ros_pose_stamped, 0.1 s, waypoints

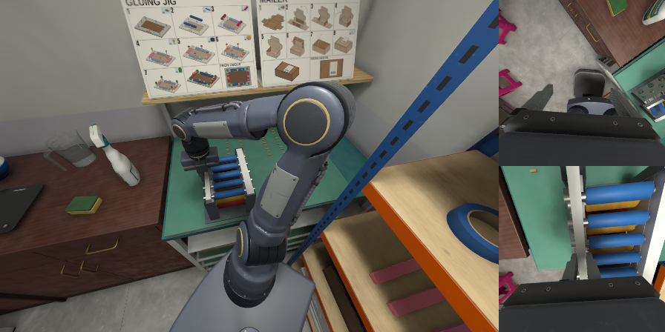R 334 -292 163, 0 0 -100, -71 -70 0, 16. L 458 146 391, 0 0 -100, 0 -100 0, 110. Base. Head -58 49. Camera 13 -67 638, 35 -56 -75, -85 -53 0
right_pose: {position: {x: 0.3344, y: -0.2921, z: 0.1626}, orientation: {x: 0.923, y: -0.385, z: 0.000, w: 0.001}}
right_gripper: {position: 0.0157}
left_pose: {position: {x: 0.4582, y: 0.1458, z: 0.3914}, orientation: {x: -1.000, y: 0.000, z: 0.001, w: 0.000}}
left_gripper: {position: 0.1100}
base: {forward: 0.0000, left: 0.0000, turn_left: 0.000}
head: {pan: -1.011, tilt: 0.854}

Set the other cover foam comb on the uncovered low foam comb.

right_pose: {position: {x: 0.3343, y: -0.2924, z: 0.1502}, orientation: {x: 0.922, y: -0.387, z: -0.002, w: 0.001}}
right_gripper: {position: 0.0347}
left_pose: {position: {x: 0.4582, y: 0.1456, z: 0.3914}, orientation: {x: -1.000, y: 0.000, z: 0.000, w: 0.000}}
base: {forward: 0.0000, left: 0.0001, turn_left: 0.000}
head: {pan: -1.008, tilt: 0.852}
